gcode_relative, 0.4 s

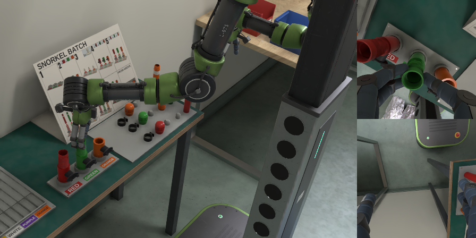R 332 -262 946, 0 1 -100, 0 100 1, 126, tips 0 -75 146, 12 74 147, -12 74 147. L 434 428 886, -2 8 -100, 44 -89 -8, 19, tips 0 15 142, 12 -21 146, -12 -20 145. Base. Camera -468 1309 1984, 42 -67 -62, -80 -60 10

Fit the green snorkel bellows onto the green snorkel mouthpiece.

T1 G91 G1 X0.6 Y0.6 Z-0.1
T2 G91 G1 X1.4 Y0.3 Z11.1 A0.0 B0.0 C0.0 S22.0
T2 M100 (thumb) 0.0 38.0 22.8
T2 M100 (index) 0.0 -37.2 17.1
T2 M100 (middle) 0.0 -36.2 16.3
